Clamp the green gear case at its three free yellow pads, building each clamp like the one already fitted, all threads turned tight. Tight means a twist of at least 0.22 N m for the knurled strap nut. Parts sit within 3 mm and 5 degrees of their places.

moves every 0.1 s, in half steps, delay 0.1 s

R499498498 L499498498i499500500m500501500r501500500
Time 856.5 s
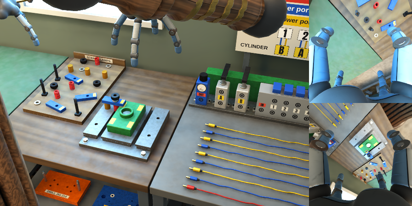C538 R489647516500600500404500530195t500390679i609500679m500609679r391500679e555586436 L352672581500600500595500470196t500610679i610500679m500390679r390500679e356634482

L499498490t500494500i494500500m500506500r506500500
L499498480t500488500i489500500m500512500r512500500
L499494482502500499500t500489500i489500500m500511500r511500500e521504492
L498490486t500492500i489500500m500511500r511500500e551498497
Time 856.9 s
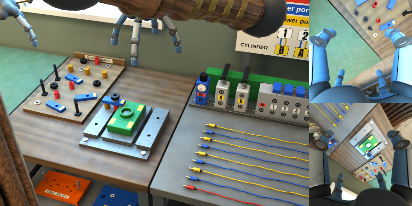C538 R489647516500600500404500530195t500390679i609500679m500609679r391500679e555586436 L352672579500600500595500470181t500600679i601500679m500400679r400500679e356635480

L502496483t500494500i489500500m500511500r511500500e572494497
L502506477498500501500t500495500i489500500m500511500r511500500e564494493
L502506477t500494500i489500500m500511500r511500500e539498492
L499502480t500493500i489500500m500511500r511500500e519500495
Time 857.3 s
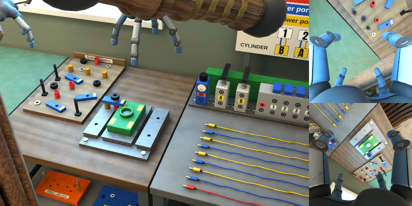C538 R489647516500600500404500530195t500390679i609500679m500609679r391500679e555586436 L352672575501600500595499470159t500592679i587500679m500413679r413500679e368636478

L497498480t500492500i489500500m500511500r511500500e515500496
L497498482t500491500i489500500m500511500r511500500e522498496
L500498484t500491500i488500500m500512500r512500500e522496498
Lt500491500i488500500m500512500r512500500e513494503
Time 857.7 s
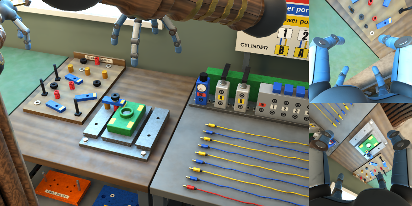C538 R489647516500600500404500530195t500390679i609500679m500609679r391500679e555586436 L352672571501600500595500470135t500581679i573500679m500427679r427500679e373636475

Lt500491500i488500500m500512500r512500500
L498500499t500491500i488500500m500512500r512500500
Lt500489500i488500500m500512500r512500500
R497498497 Lt500488500i487500500m500513500r512500500
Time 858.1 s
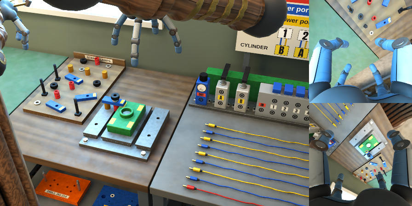C538 R489647516500600500404500530195t500390679i609500679m500609679r391500679e555586436 L352672571500600500595500470109t500570679i559500679m500442679r442500679e374636475

Lt500488500i487500500m500513500r513500500
L497498495t500487500i487500500m500513500r513500500
Lt500487500i487500500m500513500r513500500
Lt500487500i487500500m500513500r513500500
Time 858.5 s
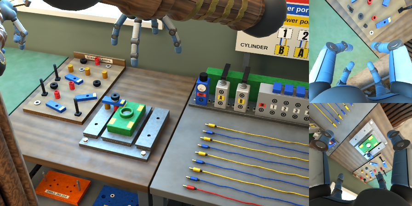C538 R489647516500600500404500530195t500390679i609500679m500609679r391500679e555586436 L352672571500600500595500470076t500553679i543500679m500457679r457500679e374636475

Lt500487499i487500499m500513499r513500499
Lt500487499i486500499m500514499r513500499
Lt500488500i494500500m500506500r506500500
Lt500489500i495500500m500505500r505500500 B500501498
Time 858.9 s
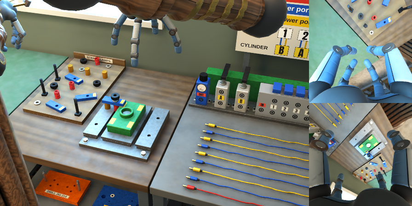C538 R489647516500600500404500530195t500390679i609500679m500609679r391500679e555586436 L352672571500600500595500470044t500536679i527500679m500473679r472500679e374636474

Lt500489500i496500500m500503500r504500500 B499503492
Lt500496498i489500496m500511496r510500496 B497507482
Lt500499500i498500500m500502500r502500500 B496511471
Lt500499499i498500499m500502499r501500499 B495514461
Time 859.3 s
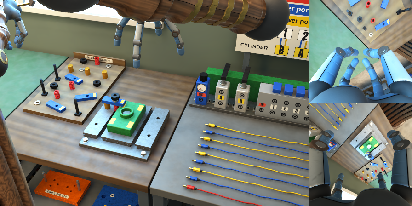C538 R492648513500600500406500533195t500390679i609500679m500609679r391500679e555586432 L357672572500600500594500467026t500526678i520500677m500480677r479500677e375636475

Lt500489495i488500493m500512493r512500493 B494517453
Lt500500501i502500501m500498501r499500501 B493521445
Lt500502501i501500501m500499501r499500501 B492524438
Lt500496498i493500496m500507496r507500496 B492526431
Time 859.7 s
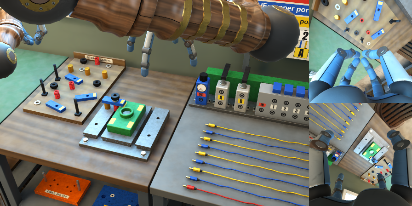C538 R502647498500600500412500547195t500390679i609500679m500609679r391500679e553586410 L379671577500600500588500453019t500522677i517500676m500483676r483500676e381637478

Lt500501501i504500502m500497502r497500502 B492527427
Lt500497499i497500498m500504498r504500498 B491528423
Lt500493497i491500495m500509495r509500495 B491529421
Lt500501502i506500503m500493503r494500503 B491530420
